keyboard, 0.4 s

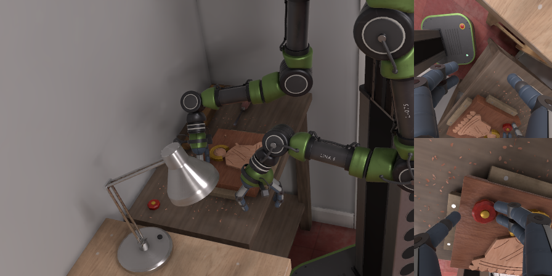R -203 1204 1339, 0 100 2, 4 -2 100, 53, tips 0 -43 145, 12 25 146, -12 28 146. L -20 1115 1048, 1 100 1, -99 1 -14, 75, tips 0 47 145, 12 -45 147, -12 -45 146. Base. Camera 1275, -10 63 77, 99 16 0

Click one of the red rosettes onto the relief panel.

R> d2 f3 s25 x3 thumb 0 8 0 index 0 -3 1 middle 0 -2 1 L> x1
